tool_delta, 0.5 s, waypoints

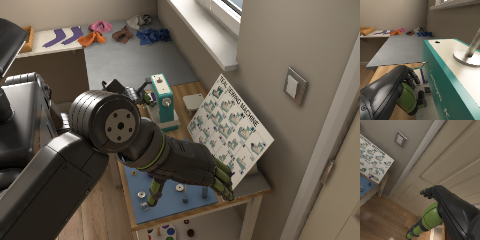R 6 419 313, 0 100 0, 96 0 29, 96, tips 15 -12 123, 21 106 124, 4 106 125, -13 107 122, -28 104 102. L -145 862 1159, 54 80 28, 42 3 -91, 9, tips 18 -30 107, 18 -64 108, 7 -44 73, -10 -39 64, -22 -40 57. Base. Camera 930, -1 64 77, 100 1 0

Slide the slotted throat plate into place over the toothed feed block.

R500500500 L495499495500499500502t499506500i500495499m500500501r500499502l501501503 B500500500
